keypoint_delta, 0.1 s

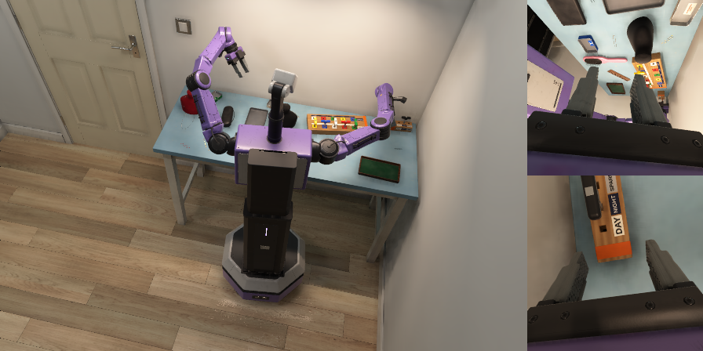R 791 1589 1718, 46 88 -5, -11 0 -99, 74. L -48 1339 1766, 47 82 -33, 57 0 82, 42. Base. Camera 2455, 3 78 63, 100 -4 0

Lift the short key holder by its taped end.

R508527503499499501499499501 L500500500 B500500500
